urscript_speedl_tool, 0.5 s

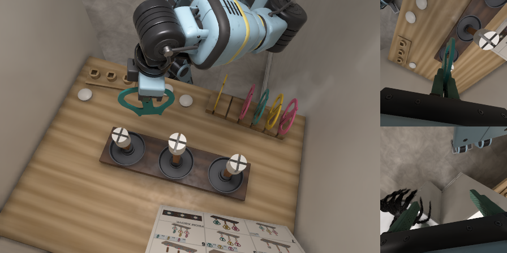R -407 435 1057, 0 100 0, 66 0 -75, 110. L -72 503 285, -21 98 -1, 9 1 -100, 5. Base. Camera 834, 6 92 38, 100 -7 0

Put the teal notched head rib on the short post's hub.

speedl(in_tool([0.000, 0.000, 0.000, 0.00, 0.00, 0.00]), a=5) # right
rq_move(0) # right
speedl(in_tool([-0.146, 0.065, 0.072, 0.13, 0.00, 0.60]), a=5) # left
rq_move(255) # left
set_base([0.000, 0.000, 0.000])
